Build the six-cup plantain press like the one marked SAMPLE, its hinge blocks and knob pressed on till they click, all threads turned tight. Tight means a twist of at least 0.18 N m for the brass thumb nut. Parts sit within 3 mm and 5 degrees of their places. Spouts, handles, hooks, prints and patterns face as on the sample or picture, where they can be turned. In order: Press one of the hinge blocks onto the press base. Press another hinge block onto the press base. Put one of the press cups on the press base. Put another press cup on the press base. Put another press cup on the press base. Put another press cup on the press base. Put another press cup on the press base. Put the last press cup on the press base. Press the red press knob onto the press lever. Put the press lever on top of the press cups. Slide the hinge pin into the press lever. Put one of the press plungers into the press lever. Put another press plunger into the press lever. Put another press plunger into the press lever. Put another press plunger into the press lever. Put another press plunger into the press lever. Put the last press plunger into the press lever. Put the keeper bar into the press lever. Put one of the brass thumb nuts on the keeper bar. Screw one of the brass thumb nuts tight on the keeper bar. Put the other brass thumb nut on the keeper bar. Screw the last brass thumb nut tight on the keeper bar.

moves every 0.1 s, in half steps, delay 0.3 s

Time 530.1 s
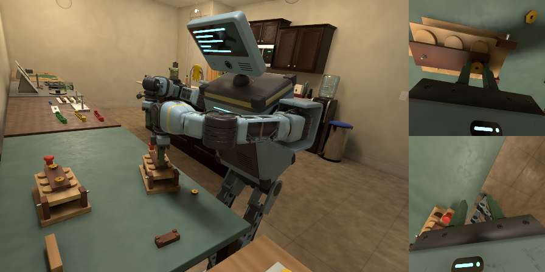C518 R434587547499600500524500597045e466548616 L465603462499600500537500407026e518545407

L500500500500530500500
L500500500500530500500
L500500500500528500500
L500500500500518500500
L500500500500508500500
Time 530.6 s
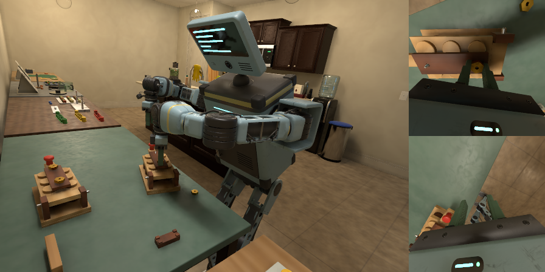C518 R434587547499600500524500597045e466548616 L465603462499600500519500402025e518545407

hold
hold
L498500500500502500510
L498500500500502500509
hold
hold
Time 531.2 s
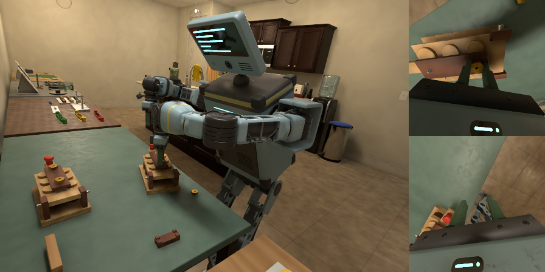C518 R434587547499600500524500597045e466548616 L465603462499600500506500400025e518545407

hold
hold
R504492482 L502478500
R506486460 L504456496500498500500
R508492434500498500500 L518448480500494500500
R512504413 L535456463500488500500
